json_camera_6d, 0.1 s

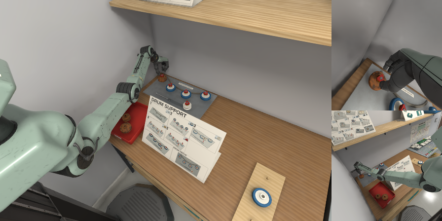R -33 -303 1253, 11 64 76, 61 -64 46, 40, tips 19 26 149, 31 85 150, 8 86 150, -13 48 79. Base. Camera 855, -10 -64 -76
{"arm": {"position": [-0.033, -0.303, 1.253], "rotation": [-0.785, -0.414, 0.461, 0.610, -0.644, 0.461], "gripper": 0.040, "thumb": [0.019, 0.026, 0.149], "index": [0.031, 0.085, 0.150], "middle": [0.008, 0.086, 0.150], "ring": [-0.013, 0.048, 0.079]}, "base": [0.000, 0.000, 0.000]}

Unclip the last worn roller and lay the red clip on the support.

{"arm": {"position": [-0.033, -0.296, 1.260], "rotation": [-0.785, -0.414, 0.461, 0.610, -0.644, 0.462], "gripper": 0.040, "thumb": [0.019, 0.026, 0.149], "index": [0.031, 0.085, 0.150], "middle": [0.008, 0.086, 0.150], "ring": [-0.013, 0.048, 0.080]}, "base": [0.000, 0.000, 0.000]}
